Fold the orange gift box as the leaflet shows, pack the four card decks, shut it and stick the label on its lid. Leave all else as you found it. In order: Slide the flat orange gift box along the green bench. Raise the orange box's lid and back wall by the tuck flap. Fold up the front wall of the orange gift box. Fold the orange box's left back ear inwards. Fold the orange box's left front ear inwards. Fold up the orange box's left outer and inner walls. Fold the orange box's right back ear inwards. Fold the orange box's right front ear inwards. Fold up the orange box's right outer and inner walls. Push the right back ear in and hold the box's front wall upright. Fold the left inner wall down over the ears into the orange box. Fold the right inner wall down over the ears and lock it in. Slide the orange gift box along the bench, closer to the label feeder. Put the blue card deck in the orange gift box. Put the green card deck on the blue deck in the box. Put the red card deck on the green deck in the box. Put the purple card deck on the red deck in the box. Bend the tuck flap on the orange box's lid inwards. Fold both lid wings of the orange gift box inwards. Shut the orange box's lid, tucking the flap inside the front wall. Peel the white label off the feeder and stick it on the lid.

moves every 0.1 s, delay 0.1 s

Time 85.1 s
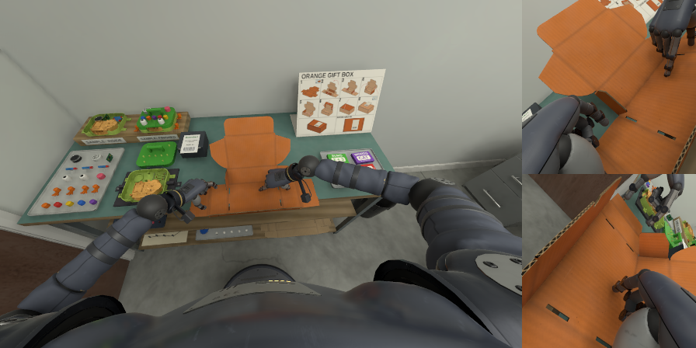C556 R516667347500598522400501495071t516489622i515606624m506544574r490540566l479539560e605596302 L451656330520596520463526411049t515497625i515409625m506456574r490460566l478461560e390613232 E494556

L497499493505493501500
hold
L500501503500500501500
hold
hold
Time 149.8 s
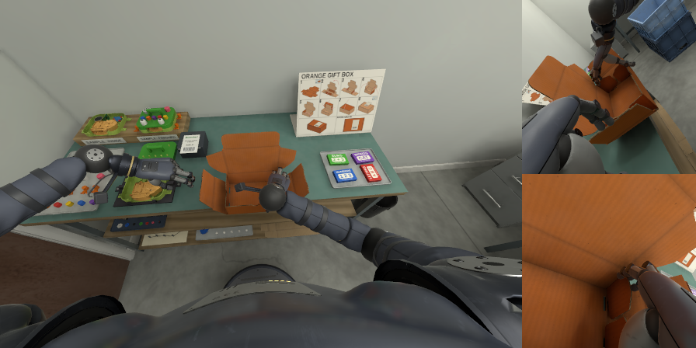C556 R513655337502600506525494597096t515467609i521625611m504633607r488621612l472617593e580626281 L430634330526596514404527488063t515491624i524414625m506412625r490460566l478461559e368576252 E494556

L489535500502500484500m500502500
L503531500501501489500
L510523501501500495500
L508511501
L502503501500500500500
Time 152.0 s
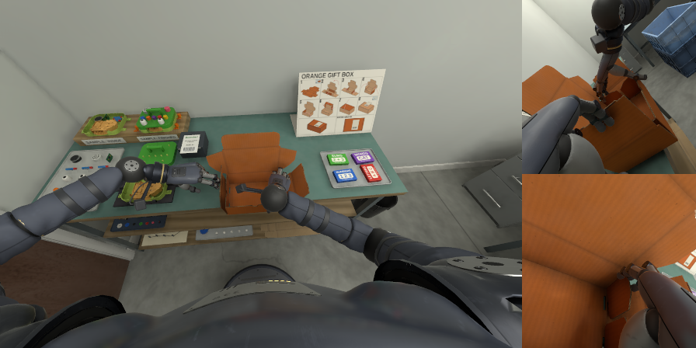C556 R514655336502600506523493597096t515467609i521625611m504633607r488621612l472617593e582625280 L458637332532594514406533489062t515491624i524415625m506414625r490460566l478461559e375585264 E494556

L524507502499500506500
L518511502500500508500
L512515501499500508500
L508517501499500507500i500499500
L508518501500500503500
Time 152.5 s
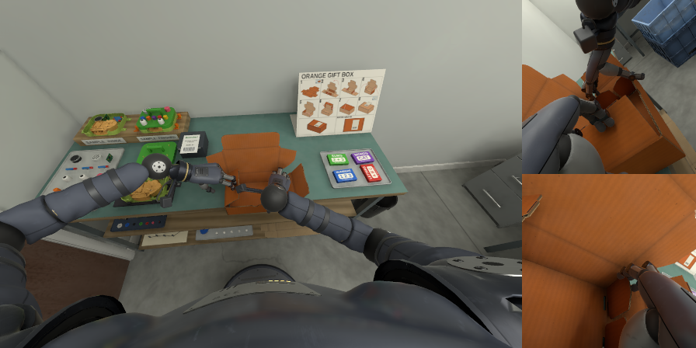C556 R514655336502600506523494597096t515467609i521625611m504633607r488621612l472617593e582625280 L467643333520597513403521488062t515491624i523415625m506414625r490460566l478461559e379585273 E494556

L510518502
L509518502500500499500
L508516501i501498500
L504514501
L501511501
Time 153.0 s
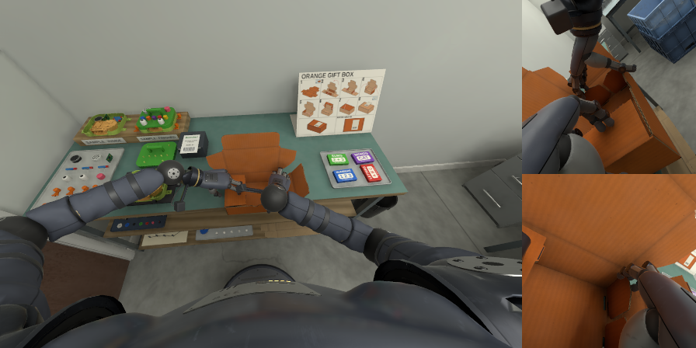C556 R514655336502600506523493597096t515467609i521625611m504633607r488621612l472617593e582625280 L472652333520597513403521488062t515491624i524414625m506414625r490460566l478461559e383591275 E494556

L503509502500500502500
L506507503500500504500
L507505503499500506500
L506505502499500507500i499500500
Li499501500
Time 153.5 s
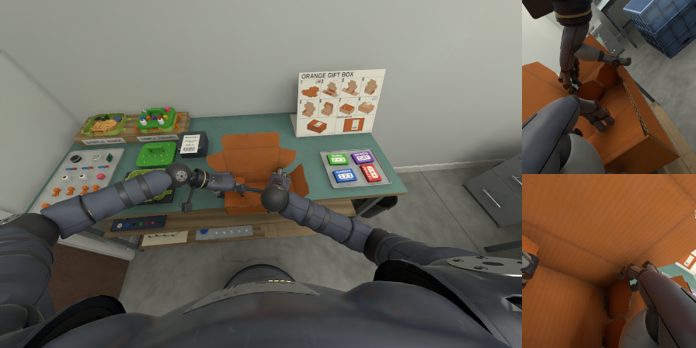C556 R514655336502600506523493597096t515467609i521625611m504633607r488621612l472617593e582625280 L474656334513598512402515488063t515491624i524414625m506414625r490460566l478461559e386591279 E494556

Lm500500501
hold
hold
L499502500500500501500t500496500
L499503500499500502500t500495500e500497503
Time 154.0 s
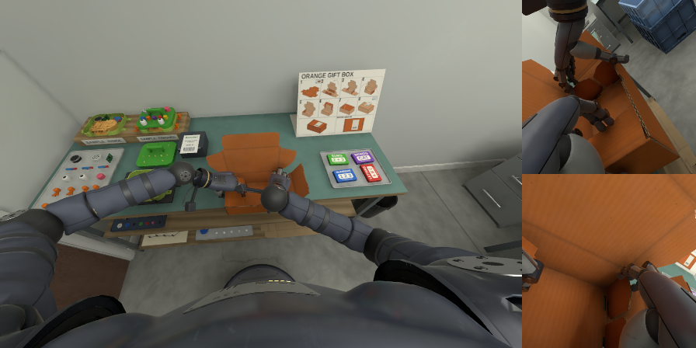C556 R514655336502600506523493597096t515467609i521625611m504633607r488621612l472617593e582625280 L474656334511599512401512488062t515491624i523414625m506414626r490460566l478461559e386591279 E494556

L498502500499500502500t500495500e500496504
L498502500500501502500t499500500m500501499
L497502500500501502500t500493500i500504500m500505499r500500499l500500499
L497502500499501502500r500500498
L496502500499501502500i500505500l501500498
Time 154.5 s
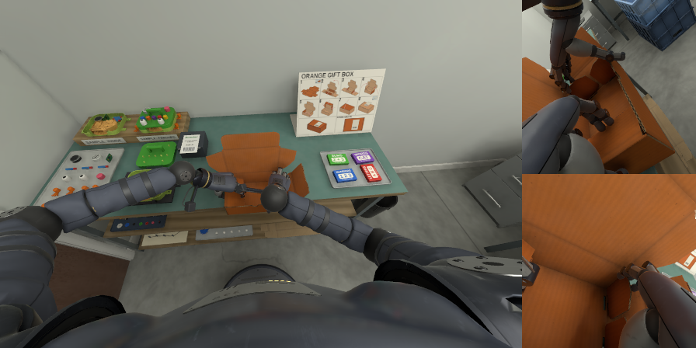C556 R514655336502600506523493597096t515467609i521625611m504633607r488621612l472617593e581625280 L473657333508599511401509489054t515484624i523415625m506415625r490460565l478461559e386590280 E494556

L497501500499501502500t500495499i500506500m500505499r500499498
L497501500498501502500i500506500m500506499
L497501501498501503500t500496500m500505500
L497501501498501503500t500497500i500505500m500505500l500499499
L497501501498501503500t500497500i500505500
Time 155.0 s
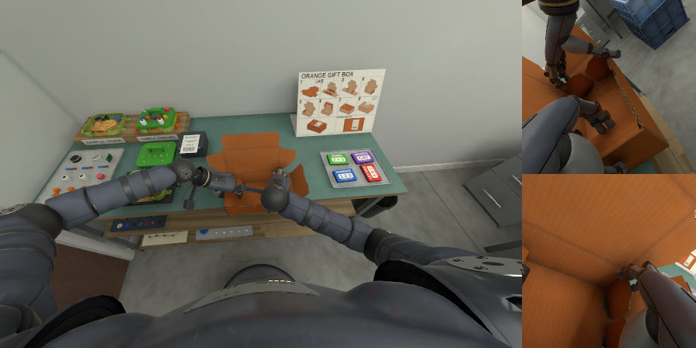C556 R514655336502600506523493597096t515467609i521625611m504633607r488621612l472617593e581625280 L471657333504600508400504491045t515479624i524419625m506419625r490459563l479461557e387589281 E494556

L497501500498501503500t500497500i500506500m500505500
L497501500498501503500t500497500m500505500
L497501500498501503500t500497500i500505500m500505500
L497501501498501502500t500497499i500506499m500505499
Lt500497499m500505499
